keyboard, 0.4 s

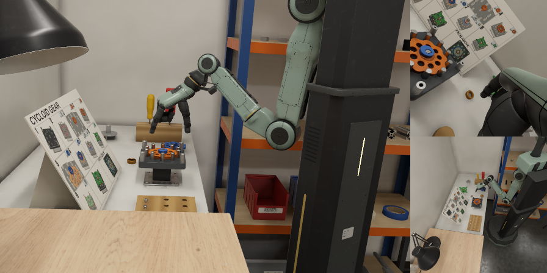R -99 360 1418, -5 99 16, -95 0 -30, 74, tips 20 -7 149, 20 120 150, 8 52 89, -13 49 80. Base. Camera 487, 2 26 97, 100 -7 0

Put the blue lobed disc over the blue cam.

> d3 f9 w43 k3 e16 x1
